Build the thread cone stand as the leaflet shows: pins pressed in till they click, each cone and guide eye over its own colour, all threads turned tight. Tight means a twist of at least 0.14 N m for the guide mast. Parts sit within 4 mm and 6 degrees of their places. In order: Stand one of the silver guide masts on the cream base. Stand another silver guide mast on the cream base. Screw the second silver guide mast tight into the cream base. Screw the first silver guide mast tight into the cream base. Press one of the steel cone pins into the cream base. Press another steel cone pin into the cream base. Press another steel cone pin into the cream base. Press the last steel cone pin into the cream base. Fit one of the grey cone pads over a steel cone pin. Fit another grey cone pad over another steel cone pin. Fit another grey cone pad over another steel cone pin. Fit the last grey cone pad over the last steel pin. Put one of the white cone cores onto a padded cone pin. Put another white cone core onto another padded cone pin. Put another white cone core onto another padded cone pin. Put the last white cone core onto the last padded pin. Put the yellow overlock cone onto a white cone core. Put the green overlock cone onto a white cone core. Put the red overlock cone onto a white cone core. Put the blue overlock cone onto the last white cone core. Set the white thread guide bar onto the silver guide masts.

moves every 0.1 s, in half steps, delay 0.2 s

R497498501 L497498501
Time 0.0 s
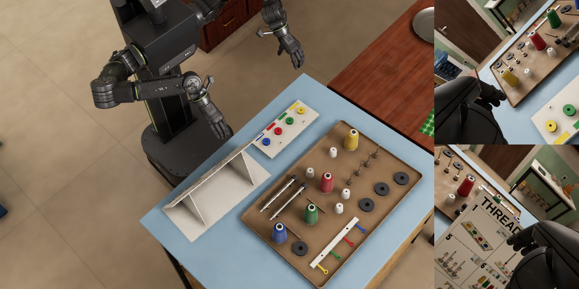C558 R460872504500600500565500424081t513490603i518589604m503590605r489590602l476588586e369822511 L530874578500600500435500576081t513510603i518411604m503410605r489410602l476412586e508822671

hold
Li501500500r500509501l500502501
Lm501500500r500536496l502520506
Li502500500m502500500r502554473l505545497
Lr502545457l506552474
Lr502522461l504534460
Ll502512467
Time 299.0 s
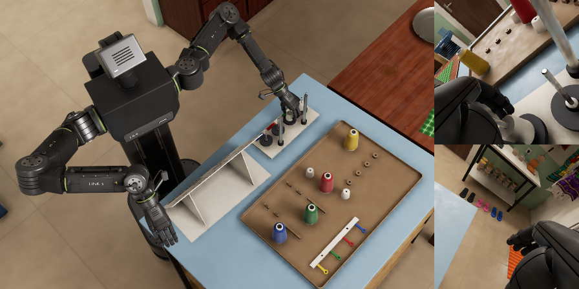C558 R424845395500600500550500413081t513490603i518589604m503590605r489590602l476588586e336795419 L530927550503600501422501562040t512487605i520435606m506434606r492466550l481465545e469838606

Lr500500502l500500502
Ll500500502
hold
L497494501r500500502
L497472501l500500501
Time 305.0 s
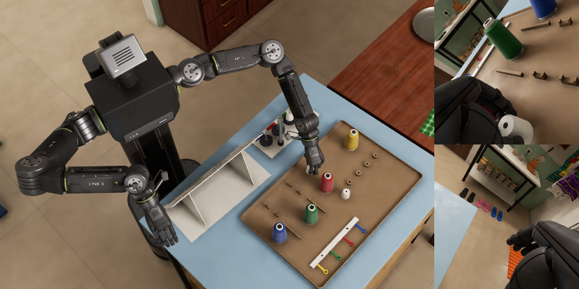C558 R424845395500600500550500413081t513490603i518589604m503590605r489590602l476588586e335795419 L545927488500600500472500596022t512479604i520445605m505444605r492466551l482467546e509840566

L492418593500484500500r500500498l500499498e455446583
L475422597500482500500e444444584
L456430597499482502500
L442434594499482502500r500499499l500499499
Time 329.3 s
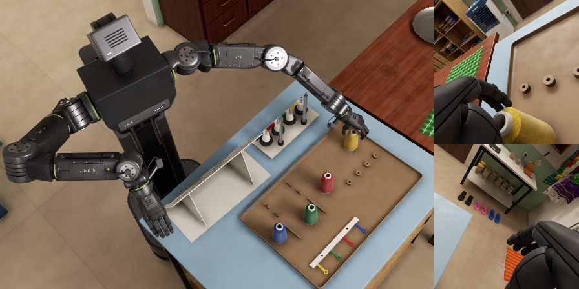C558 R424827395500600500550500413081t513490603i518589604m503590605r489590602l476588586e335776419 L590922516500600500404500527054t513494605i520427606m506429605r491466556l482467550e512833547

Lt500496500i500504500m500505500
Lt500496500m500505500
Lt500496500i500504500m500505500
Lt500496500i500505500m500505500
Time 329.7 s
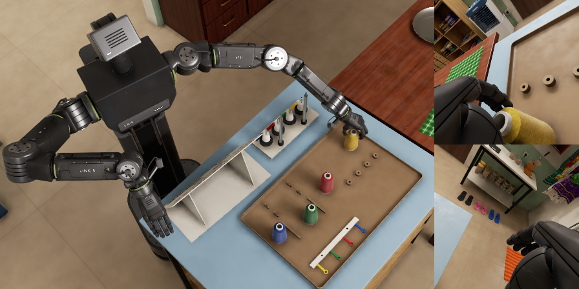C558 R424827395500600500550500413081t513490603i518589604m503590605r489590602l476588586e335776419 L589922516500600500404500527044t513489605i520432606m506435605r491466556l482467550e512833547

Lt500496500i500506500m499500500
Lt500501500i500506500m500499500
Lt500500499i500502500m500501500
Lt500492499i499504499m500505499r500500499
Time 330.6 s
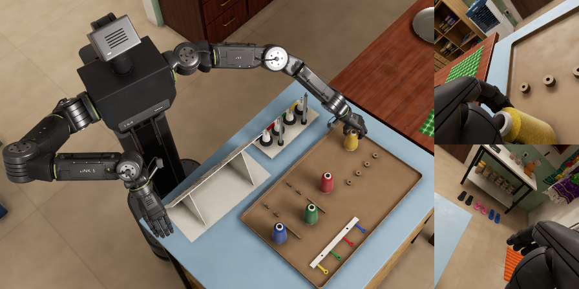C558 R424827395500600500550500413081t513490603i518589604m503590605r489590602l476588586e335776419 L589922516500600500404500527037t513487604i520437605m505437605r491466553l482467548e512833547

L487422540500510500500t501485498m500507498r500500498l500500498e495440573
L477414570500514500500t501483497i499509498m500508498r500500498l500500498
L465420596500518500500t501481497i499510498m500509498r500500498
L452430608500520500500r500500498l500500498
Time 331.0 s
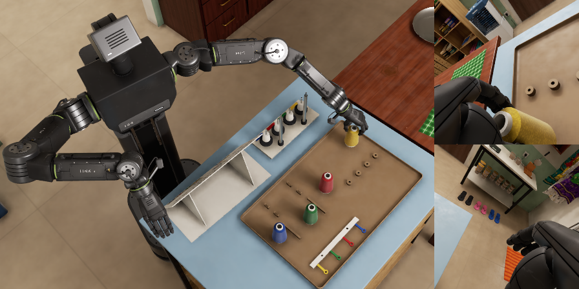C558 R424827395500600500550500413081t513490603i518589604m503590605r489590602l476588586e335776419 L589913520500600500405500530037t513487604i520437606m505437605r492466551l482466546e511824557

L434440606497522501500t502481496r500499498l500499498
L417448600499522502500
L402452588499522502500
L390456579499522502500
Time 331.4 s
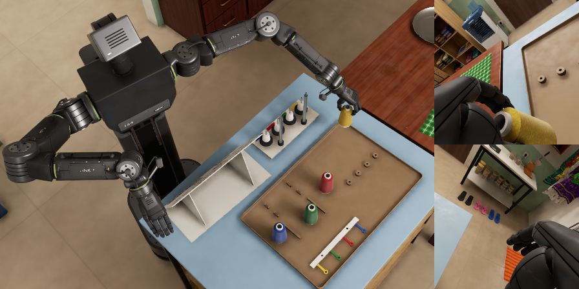C558 R424827395500600500550500413081t513490603i518589604m503590605r489590602l476588586e335776419 L581901538500600500409500541037t512487605i520438605m506438605r492466549l482466544e502817579

L384460573499522502500m499509497r500499499l500499499
L381464569499522502500
L383466564499520502500
L391470558499518502500e394496568
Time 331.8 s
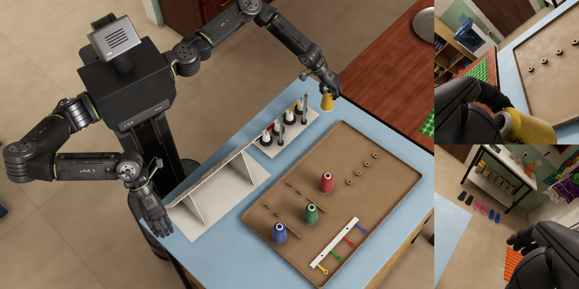C558 R423827395500600500550500413081t513490603i518589604m503590605r489590602l476588586e335776419 L563894552500600500415500553037t513487604i520437605m505438605r492465548l482465543e485811597

L415490546499514502500e416508548
L440508531499512502500e447518529
L469514516e476516513
L485508507e490506505
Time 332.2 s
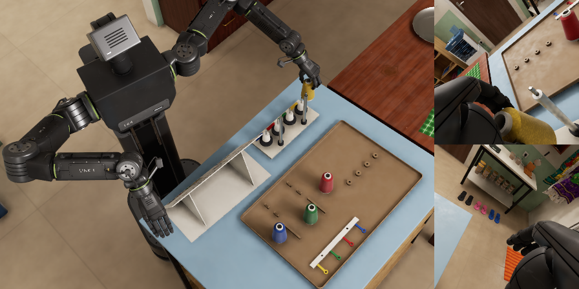C558 R423827395500600500549500413081t513490603i518589604m503590605r489590602l476588586e336776419 L546891561501600500421500561037t513487604i520437605m505438605r492465547l482465542e470811606

hold
hold
hold
hold
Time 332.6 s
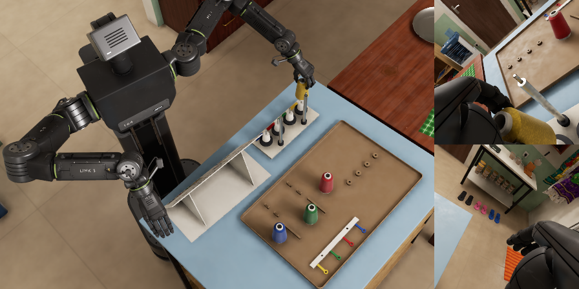C558 R424827395500600500550500413081t513490603i518589604m503590605r489590602l476588586e336776419 L543893562500600500422500563037t513487604i520437605m505438605r492465547l482465542e469811607

hold
L500522500
L500548500
L500572500
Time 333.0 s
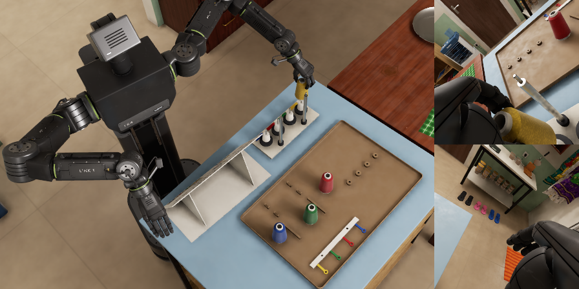C558 R424827395500600500550500413081t513490603i518589604m503590605r489590602l476588586e336776419 L543893562500600500422500563037t513487604i520437605m505438605r492465547l482465542e469812606

L499582502
L497576501
L497560501
L496542501
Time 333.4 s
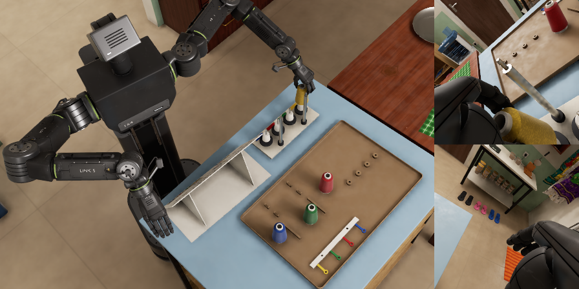C558 R424827395500600500550500413081t513490603i518589604m503590605r489590602l476588586e336776419 L544906562499600500422500563037t513487604i520437605m505438605r492465547l482465542e474819604

L496528501
L497516501
hold
hold
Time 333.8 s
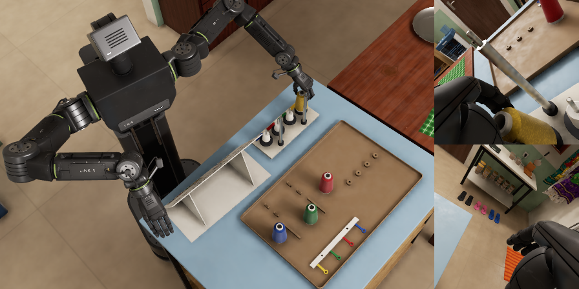C558 R423827395500600500550500413081t513490603i518589604m503590605r489590602l476588586e335776419 L543914562500600500422500563037t513487604i520437605m505438605r492465547l482465542e475823603

hold
Lt501486498i499507499m500507498r500499500
Lt500495500i500503500m500502500
Lt500501500i500499500m500499500r500501500
Lt500501500i500499500m500499500r500501500
Lt500501500i500498500m500498500
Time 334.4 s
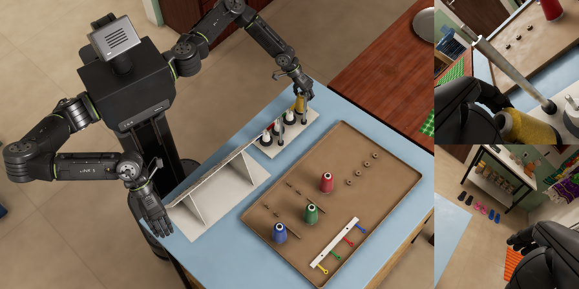C558 R424827395500600500550500413081t513490603i518589604m503590605r489590602l476588586e336776419 L543914562500600500422500563038t513488605i520437606m505438606r492464547l482464542e475823603

Lt500502500i500498500m500498500
Lt500505500i500494500m500494500r500500501l500501501
Lt500507500i500491500m500491500r500502502l501502502
Lt500505500r500501505l500501503
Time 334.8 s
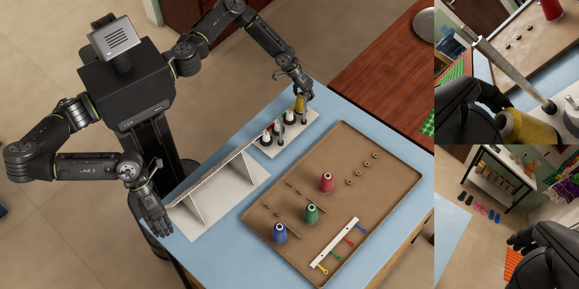C558 R423827395500600500550500413081t513490603i518589604m503590605r489590602l476588586e336776419 L543914562500600500422500563042t513490605i520435606m505435606r492465547l482465542e475823603

Ll501502504
Lr500500503l500501505
Lr500500502
L497494501r500500502
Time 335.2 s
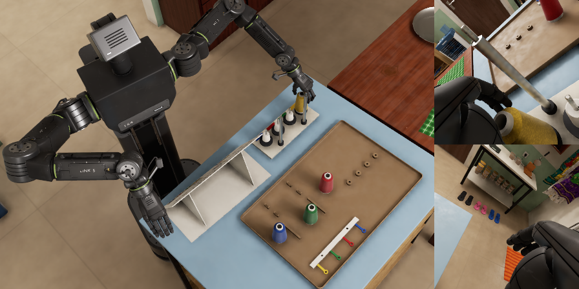C558 R424827395500600500550500413081t513490603i518589604m503590605r489590602l476588586e336776419 L543914562500600500422500563056t512495605i520427606m505427606r492466551l482466545e475823603

L497470501l500500501
L497440501t500499500r500500502l501500501
L496406499
L496384494
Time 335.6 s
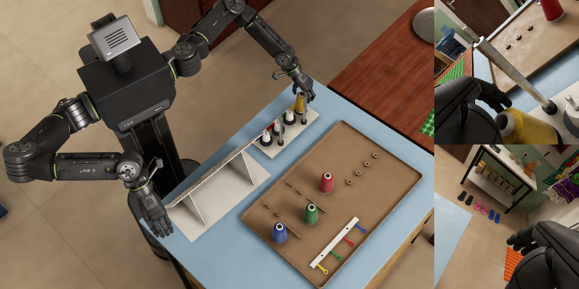C558 R424827395500600500550500413081t513490603i518589604m503590605r489590602l476588586e336776419 L544912562500600500422500563057t512496605i520426606m505427605r492466554l482467549e474820604

L495372479
L496374458500502500500
L497398427498504499500e505446491
L497428399e529460479
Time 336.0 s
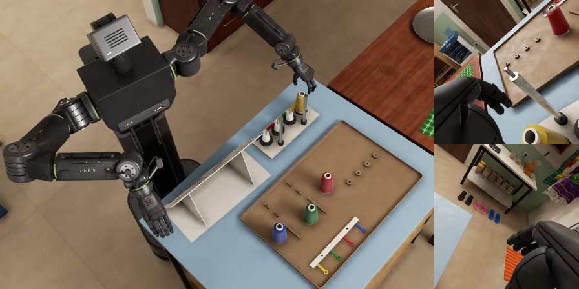C558 R423827395500600500550500413081t513490603i518589604m503590605r489590602l476588586e336776419 L543892561500600500422500563056t513495605i520426606m505427605r492466555l483467550e470808605

L495464379498504499500e552480468
L492494369500504500500e565502462
L491516367500504500500e573528457
L492528365498504499500e578542450
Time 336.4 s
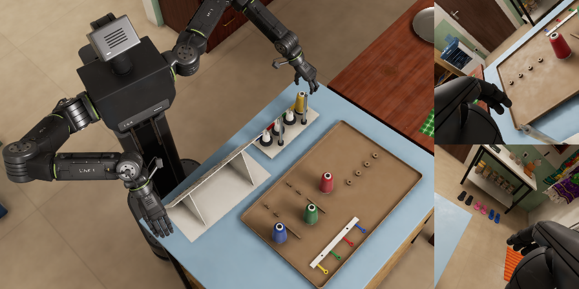C558 R423827395500600500549500413081t513490603i518589604m503590605r489590602l476588586e336776419 L543881543500600500423500564056t513495605i520426606m505427605r492466555l483467550e478803601

L493530368498504499500e578548443
L493532368498504499500e580548431
L493532368498504499500
L493532368498504499500
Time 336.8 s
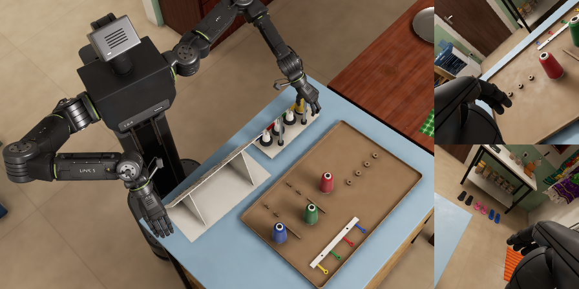C558 R424827395500600500550500413081t513490603i518589604m503590605r489590602l476588586e336776419 L542886520499600500425499566056t513495605i520426606m505427605r492466555l483467550e491811591

L493532368
L492532369501504498500
L492532369
L492532369498504499500
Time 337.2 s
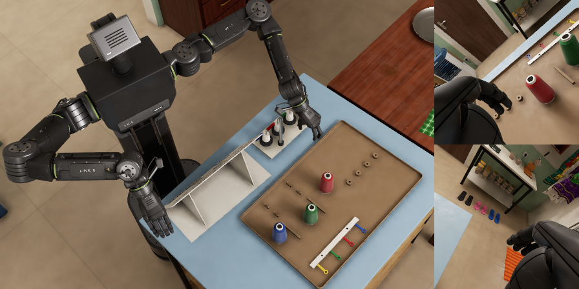C558 R424827395500600500550500413081t513490603i518589604m503590605r489590602l476588586e335776419 L542892496499600500426500568056t513495605i520426606m505427605r492466555l483467550e504817575

L492534369498504499500
L492534369
L492534369501504498500
L492532369e513528371
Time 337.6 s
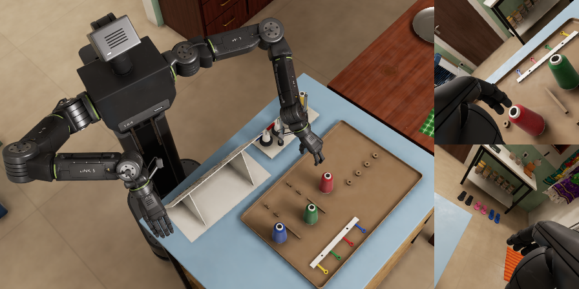C558 R424827395500600500549500413081t513490603i518589604m503590605r489590602l476588586e335776419 L541898473499600500428500570056t513495605i520426606m505427605r492466555l483467550e512822554

L493532374
L495528381498502499500
L493524402498502499500
L495518426
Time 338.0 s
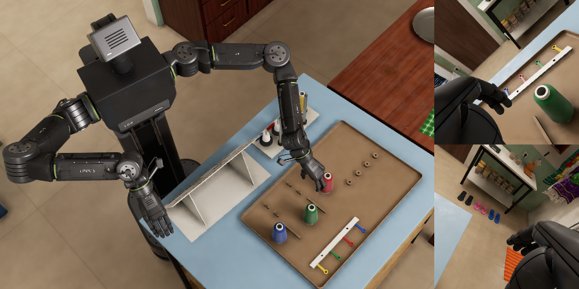C558 R424827395500600500550500413081t513490603i518589604m503590605r489590602l476588586e335776419 L541904451499600500429499571056t513495605i520426606m505427605r492466555l483467550e514828532

L497510456
L498504482
hold
hold
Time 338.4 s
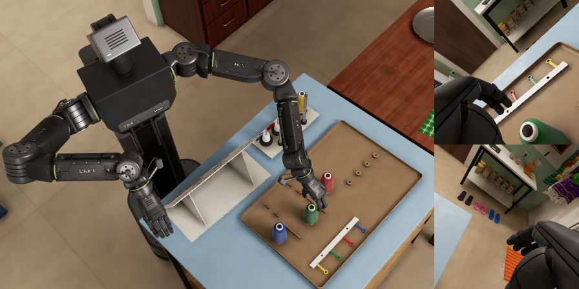C558 R423827395500600500550500413081t513490603i518589604m503590605r489590602l476588586e335776419 L540907438499600500430500571056t513495605i520426606m505427605r492466555l483467550e512830522

hold
hold
hold
hold
L499500502
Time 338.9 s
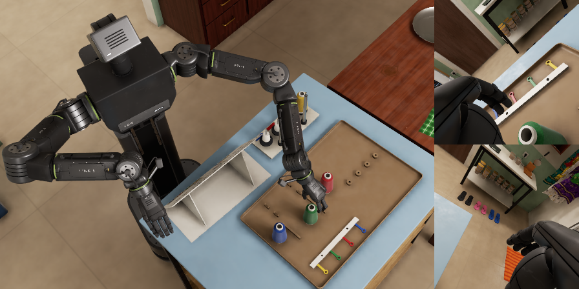C558 R423827395500600500550500413081t513490603i518589604m503590605r489590602l476588586e335776419 L540908438500600500430500571056t513495605i520426606m505427605r492466555l483467550e512831522

hold
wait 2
L497516503
L495534502
L495552502
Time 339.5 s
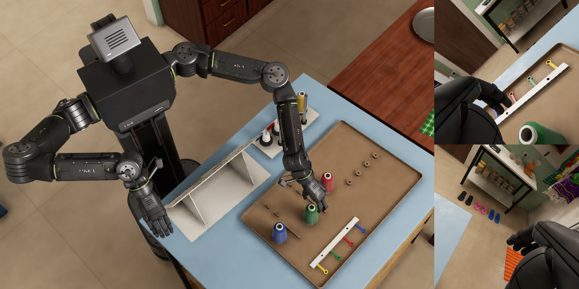C558 R423827395500600500550500413081t513490603i518589604m503590605r489590602l476588586e335776419 L541908438500600500430500571056t513495605i520426606m505427605r492466555l483467550e512831522

L497558501
L497556501
L497544501
L496526501
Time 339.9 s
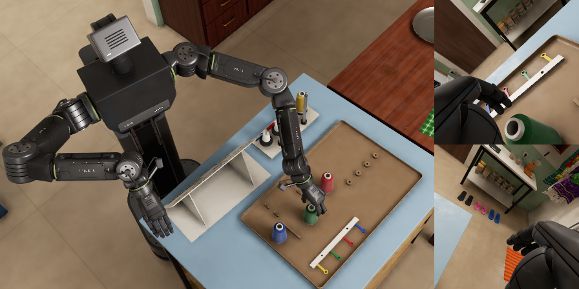C558 R423827395500600500550500413081t513490603i518589604m503590605r489590602l476588586e335776419 L540918438499600500430500571056t513495605i520426606m505427605r492466555l483467550e510836519

Le496502488
hold
hold
hold
